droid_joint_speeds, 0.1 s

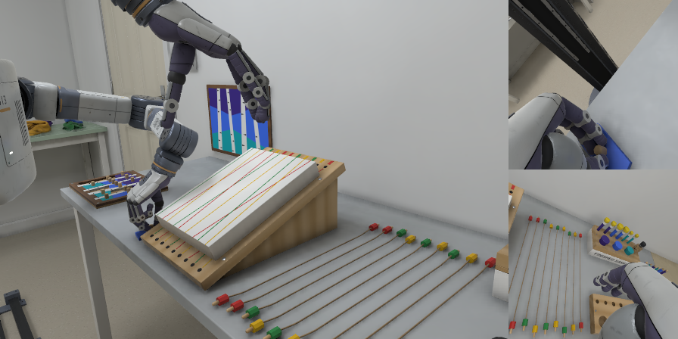R joints -2 115 18 111 102 -62 30, 489 -388 331, 0 0 -100, 100 0 0, 96, tips 15 -12 123, 21 106 124, 4 106 125, -13 107 122, -28 104 102. L joints 77 23 -93 102 108 -88 -97, 370 37 25, 9 1 -100, 99 9 9, 6, tips 15 -34 125, 24 -56 126, 7 -54 126, -10 -40 66, -22 -39 60. Torso joints 617. Base. Camera 423 -898 397, 21 94 -27, 97 -24 -5

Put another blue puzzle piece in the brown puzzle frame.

[0.01, 0.00, 0.00, 0.00, 0.00, 0.00, 0.00, 0.00, 0.000, 0.000, 0.000, 0.000, 0.000, 0.000, 0.000, 0.000, 0.000, 0.000, 0.000, 0.000, 0.000, 0.000, 0.000, 0.08, 0.02, 0.07, 0.06, 0.09, -0.07, 0.07, 1.00, 0.000, 0.000, 0.000, 0.000, 0.000, 0.000, 0.000, 0.000, 0.000, 0.000, 0.000, 0.000, 0.000, 0.000, 0.000, 0.000, 0.000, 0.000, 0.00]
